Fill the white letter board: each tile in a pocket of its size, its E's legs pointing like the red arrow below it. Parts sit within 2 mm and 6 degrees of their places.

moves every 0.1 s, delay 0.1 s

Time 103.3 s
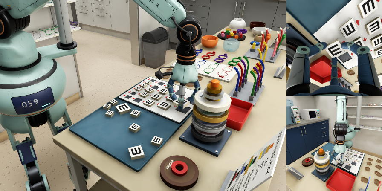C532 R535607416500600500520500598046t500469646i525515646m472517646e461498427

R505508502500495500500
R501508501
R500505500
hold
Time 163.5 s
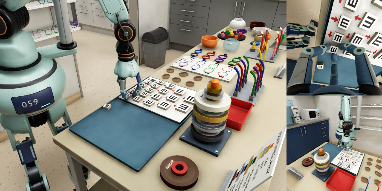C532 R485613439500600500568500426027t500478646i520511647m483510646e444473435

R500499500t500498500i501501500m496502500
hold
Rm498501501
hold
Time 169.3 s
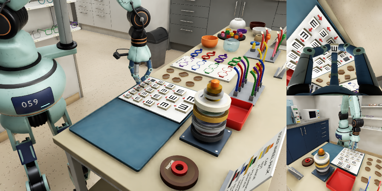C532 R500606462499600499512501599017t500481646i517510646m490506643e449476450

R526504530501477499500
R518506521501484499500m501499499
R511508512501491499500
R505509504500496500500
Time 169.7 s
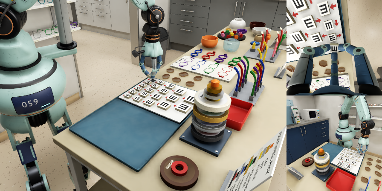C532 R510608474500600500482500598017t500481646i517509646m490506643e453481455

R501507501
R500505500
hold
Rt501508496m501499500
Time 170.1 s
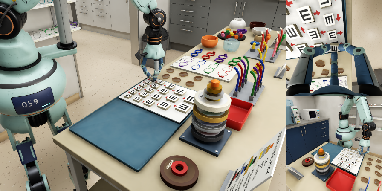C532 R511611475500600500479500598017t500481646i517509646m490506643e455484456

hold
hold
hold
R500499500
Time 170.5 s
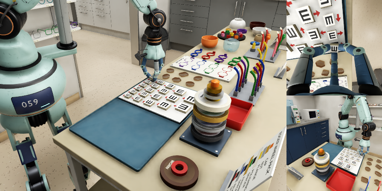C532 R511611475500600500479500598017t500481646i517510646m490506644e455484456

R500498500
R500496500500497500500m500499500
R500496501500494500500
R499497502500490500500
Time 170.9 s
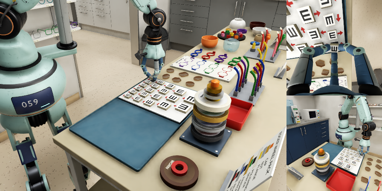C532 R511610475500600500476500597017t500481646i517510646m490506644e455483456

R499499502500487500500i492492496m505497497
R500502501500488500500
R500504501500492500500t501508497m502499499
R500504501500496500500t501508497i491491495
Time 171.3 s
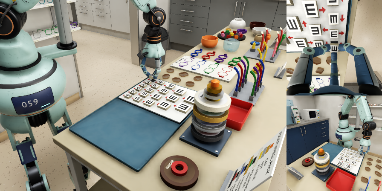C532 R511610476500600500460500592017t500481646i517510646m491505643e455484456

R500503500
R500502500
hold
hold
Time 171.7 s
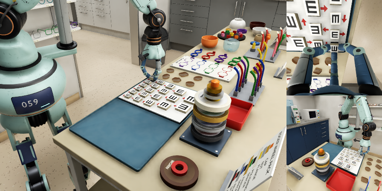C532 R511611476500600500458500591017t500481646i517510646m490506644e455484457

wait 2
R500502500500499500500
R500504501500498500500
R500505501
R500505500
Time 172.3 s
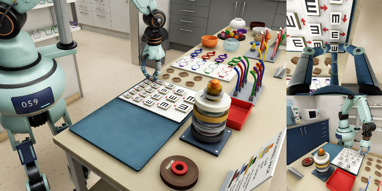C532 R511612476500600500457500590017t500481646i517510646m490506644e456485457

hold
R500501500t501506497i493493496
Rt500502499i498498499m501500500
Rt500499500i501501500m499501500
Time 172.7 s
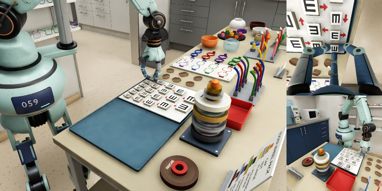C532 R511613476500600500457500590017t500481646i517510646m490506644e456486457

Rt500497500i503502500m497502500
Rt500496500i503501500m496502500
hold
Rt500499500m495502501
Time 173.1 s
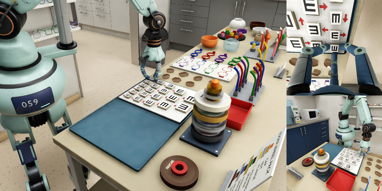C532 R511613476500600500457500590024t500478646i520512646m487507644e456486457

hold
hold
Rm499501500
R500499500
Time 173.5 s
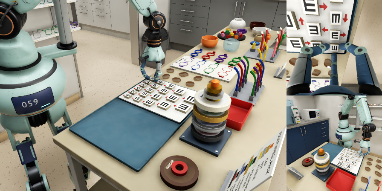C532 R511613476500600500457500590027t500477646i520512646m484509644e456486457

hold
Rt500499500m498501501
Rm497502501
Rm497502502
R500499500m497502501
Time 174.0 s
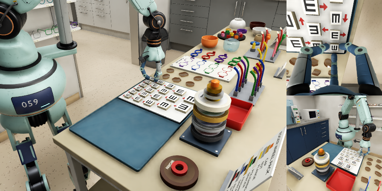C532 R511613476500600500457500590029t500476646i520512646m482510645e456485457

R500497500m498501501
R500494500
R500489500
R499484499t500493500i506504500m494504500
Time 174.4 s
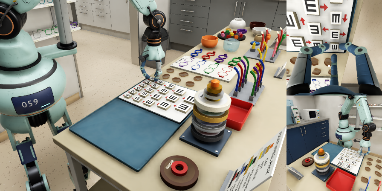C532 R511611476500600500457500590031t500476646i520512646m480512646e455484457

R496480495500502500500t500481500i516510500m484510500
R493477490500505500500t500471500i526515500m474515500
R486477480500509500500t500465500i532518500m468518500
R479479471500513500500t500463500i534520500m466519500
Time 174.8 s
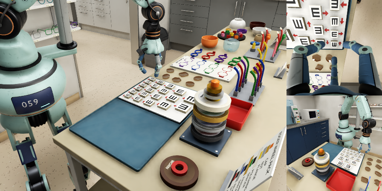C532 R509602473500600500461500592075t500453647i539522647m461522647e449476453

R472480460500519500500t500470500i526515500m474515500
R467480453500523501500t500483500i516509499m484510499
R465480449500524501500t500494499m493504499
R463480447500525501500
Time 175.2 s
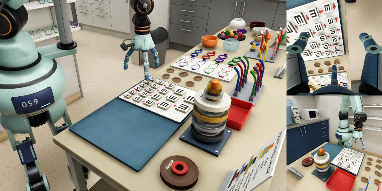C532 R496593455501600500490500600142t500418647i570540647m430541647e436465442

R462480446500525501500
R463480447499525501500
R463481448499525501500
R464482450499524501500
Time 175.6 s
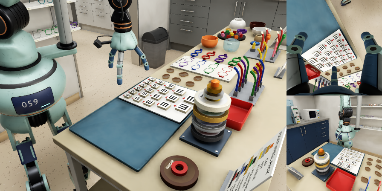C532 R480584431501600501528499596142t500418646i571541647m429541647e419456433

R470484457499520501500
R477487465499516501500
R485492477500511501500
R491495486500507500500
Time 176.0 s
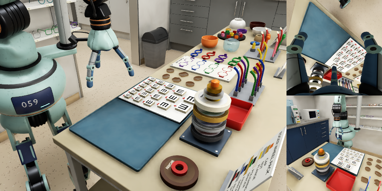C532 R468578414501600500553499585142t500418646i571541647m429541647e409453431

R496497493
R498499498499501501500
R500500500
hold
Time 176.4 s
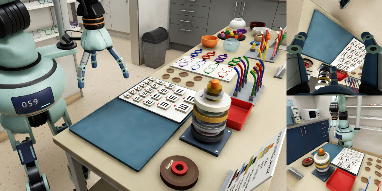C532 R466577411500600500557500582142t500418646i571541647m429541647e408452431

hold
hold
hold
hold
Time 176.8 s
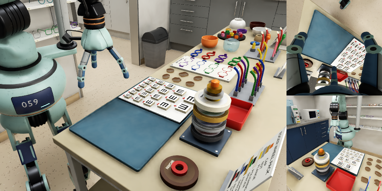C532 R466577411500600500557500582142t500418646i571541647m429541647e408452431

hold
hold
hold
hold
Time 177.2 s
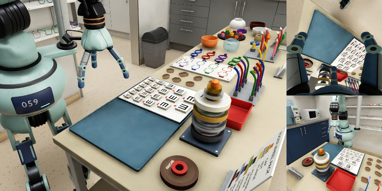C532 R466577411500600500557500582142t500418646i571541647m429541647e408452431

done
